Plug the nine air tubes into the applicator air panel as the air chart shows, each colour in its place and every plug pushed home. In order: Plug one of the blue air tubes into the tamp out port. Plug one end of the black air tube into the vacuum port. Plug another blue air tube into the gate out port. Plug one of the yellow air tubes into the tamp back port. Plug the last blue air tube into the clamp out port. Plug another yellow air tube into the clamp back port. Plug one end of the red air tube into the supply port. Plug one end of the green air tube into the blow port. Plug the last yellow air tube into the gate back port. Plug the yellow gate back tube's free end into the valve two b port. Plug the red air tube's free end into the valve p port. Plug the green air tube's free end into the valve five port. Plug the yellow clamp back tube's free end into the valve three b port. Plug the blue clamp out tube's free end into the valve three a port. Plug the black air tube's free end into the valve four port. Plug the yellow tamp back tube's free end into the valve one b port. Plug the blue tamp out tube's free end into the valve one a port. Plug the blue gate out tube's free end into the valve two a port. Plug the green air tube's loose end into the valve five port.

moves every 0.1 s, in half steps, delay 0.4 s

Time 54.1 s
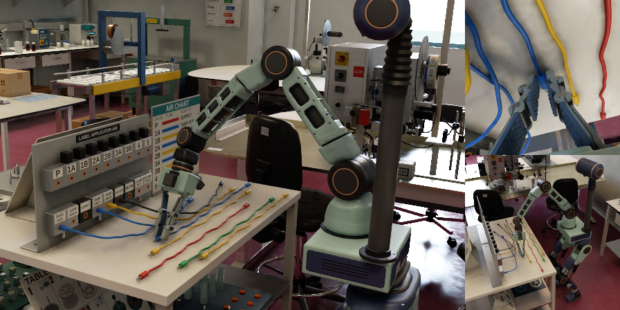C515 R454663646473588461582500443013e534541653

hold
R499478504502506501500
R500450508500514500500
R502416515500526500500
R502396523500534500500
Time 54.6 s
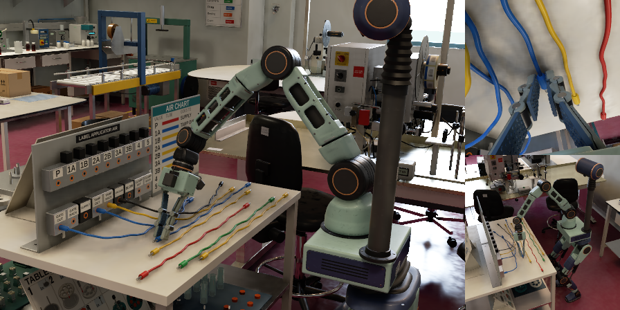C515 R454663646473588461582499443013e534541653

R499386535500540500500
R494386544500542500500
R491390549498544499500
R491394556498548499500
R493420562500552500500
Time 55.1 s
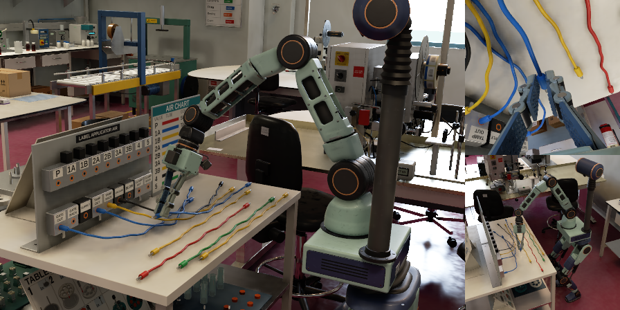C515 R454644650465588468568500426013e544532646

R496452569500554500500
R496498576499556502500
R497538578501554502500
R499572579502550501500
R498590574500548500500
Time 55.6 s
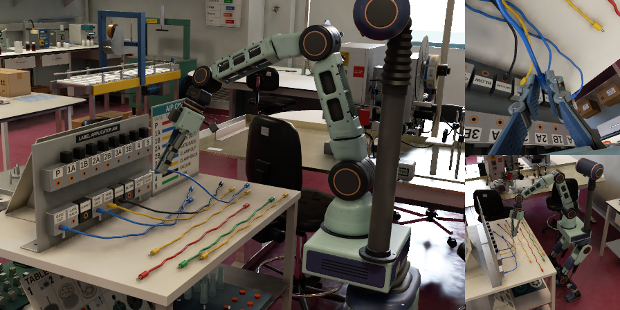C515 R453619664456588484533500406013e557525637

R494596569500544500500
R484588564502542501500
R473570553502536501500
R464552540502528501500
R460540531502522499500e436536491
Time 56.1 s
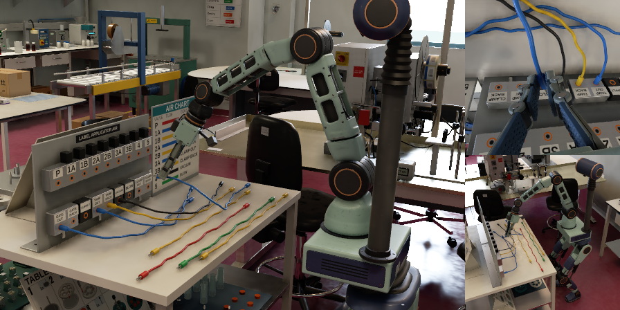C515 R452633686454588508481499402013e552527639

R461530522502516501500e445532487
R476516512502508501500
R493504504
hold
hold
